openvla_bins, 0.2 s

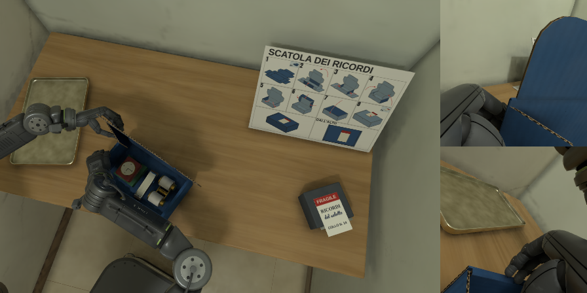R -369 64 940, -8 14 99, -42 -90 9, 27, tips 13 20 104, 18 58 105, 3 59 105, -11 59 102, -23 61 92. L -294 -47 873, 71 58 39, -56 81 -19, 13, tips 11 -21 103, 18 -46 105, 5 -47 106, -10 -48 101, -23 -45 93. Base. Camera 1769, -1 -33 -94

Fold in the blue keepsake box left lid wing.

128 128 128 128 128 128 88 128 128 128 128 128 128 128 128 128 128 128 128 128 128 128 123 126 129 128 128 128 116 129 139 130 128 112 128 128 115 128 128 119 129 128 111 127 128 128 128
